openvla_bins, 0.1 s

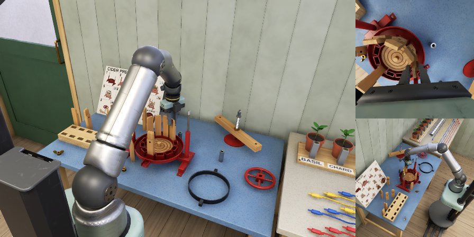R -26 16 1264, -2 86 51, 80 -29 52, 22. Base. Camera 832, 2 -86 -51

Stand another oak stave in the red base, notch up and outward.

128 124 126 128 128 128 51 128 128 128
